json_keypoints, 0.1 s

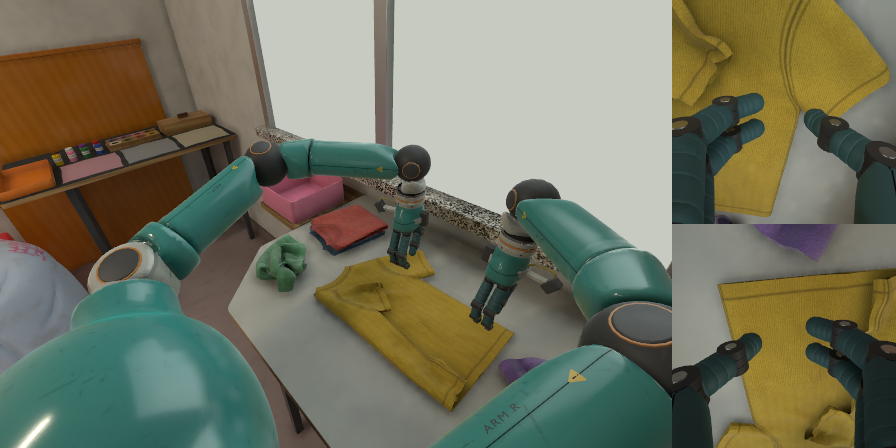R 595 -124 76, -16 2 -99, -99 -3 16, 34, tips 0 -26 145, 12 25 147, -12 25 147. L 612 94 80, 0 0 -100, 98 19 0, 31, tips 0 25 145, 12 -23 146, -12 -23 147. Base. Camera 122 -296 598, 50 66 -56, 77 -64 -8
{"right": {"points": [614.6, -126.1, 194.6, 621.6, -122.9, 71.8, 568.4, -124.3, 80.6], "thumb": [0.0, -26.2, 145.3], "index": [11.5, 24.9, 146.8], "middle": [-11.5, 25.0, 146.8]}, "left": {"points": [612.7, 94.8, 199.6, 637.4, 99.1, 79.6, 587.6, 89.4, 79.7], "thumb": [0.0, 24.5, 145.3], "index": [11.5, -23.4, 146.4], "middle": [-11.5, -23.2, 146.7]}, "base": [0.0, 0.0, 0.000]}

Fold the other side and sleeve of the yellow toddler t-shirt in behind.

{"right": {"points": [618.1, -120.1, 191.4, 631.7, -116.6, 69.2, 577.8, -118.5, 75.2], "thumb": [0.0, -26.3, 145.3], "index": [11.5, 25.4, 146.7], "middle": [-11.5, 25.5, 146.7]}, "left": {"points": [626.9, 97.2, 196.8, 649.2, 97.5, 76.7, 603.9, 95.9, 76.8], "thumb": [0.0, 22.4, 144.9], "index": [11.5, -21.8, 145.9], "middle": [-11.5, -21.2, 146.2]}, "base": [-0.2, 0.2, 0.000]}
